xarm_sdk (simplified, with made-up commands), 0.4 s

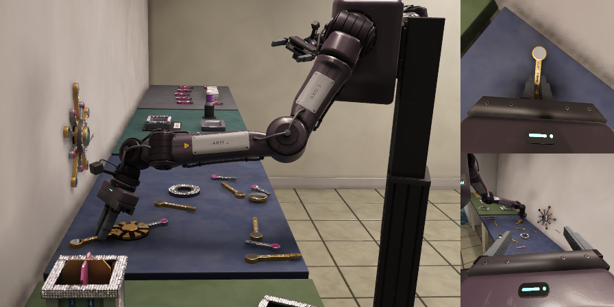R 330 -345 398, 40 91 -7, 85 -35 39, 110. L 586 530 15, 28 38 -88, 80 -60 0, 10. Base. Camera -27 1538 539, 27 -92 -27, -96 -29 3
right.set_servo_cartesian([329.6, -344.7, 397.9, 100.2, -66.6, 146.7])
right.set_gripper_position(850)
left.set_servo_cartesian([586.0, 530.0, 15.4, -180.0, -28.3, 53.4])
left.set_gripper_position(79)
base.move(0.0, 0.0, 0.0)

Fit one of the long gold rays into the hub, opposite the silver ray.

right.set_servo_cartesian([329.7, -344.7, 398.0, 100.1, -66.5, 146.7])
left.set_servo_cartesian([585.6, 530.0, 14.7, -179.9, -28.3, 53.4])
left.set_gripper_position(234)
base.move(-0.2, 0.1, 0.0)
